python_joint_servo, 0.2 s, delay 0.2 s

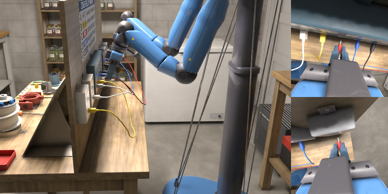R joints 30 17 109 11 -106 -25, 526 -422 203, 36 1 -93, 1 -100 0, 11. L joints -23 12 115 -9 -108 20, 517 63 204, 36 0 -93, 2 -100 0, 11. Torso joints 772. Base. Camera 385 1402 601, -2 -94 -35, -100 2 1
right.servo_j([0.517, 0.290, 1.894, 0.192, -1.859, -0.442])
right.gripper.move(0.011)
left.servo_j([-0.405, 0.215, 2.005, -0.151, -1.882, 0.351])
left.gripper.move(0.011)
torso.move(0.772)
base.move(0.000, 0.000, 0.000)

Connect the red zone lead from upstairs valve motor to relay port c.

right.servo_j([0.505, 0.310, 1.866, 0.187, -1.848, -0.434])
right.gripper.move(0.000)
left.servo_j([-0.394, 0.236, 1.976, -0.147, -1.873, 0.344])
left.gripper.move(0.000)
